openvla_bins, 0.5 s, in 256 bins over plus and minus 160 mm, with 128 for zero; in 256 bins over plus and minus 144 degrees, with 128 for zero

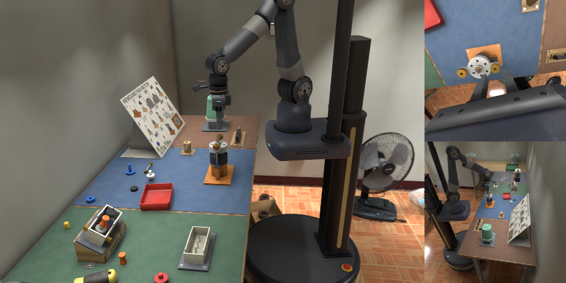R 28 -66 1323, 4 91 40, 2 -40 91, 34. Base. Camera 668, -5 -91 -40

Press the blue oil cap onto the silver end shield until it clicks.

128 128 129 128 128 128 80 136 172 128
